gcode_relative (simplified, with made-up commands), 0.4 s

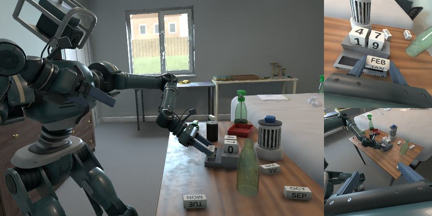R 383 -172 309, 23 81 -55, 97 -21 9, 110. L 554 220 60, 81 17 -56, 20 -98 0, 62. Base. Camera 802 -580 401, -48 85 -20, 88 48 -5

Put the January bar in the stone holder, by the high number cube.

T2 G91 G1 X0.8 Y5.6 Z-9.3 A0.0 B0.0 C0.0 S52.5
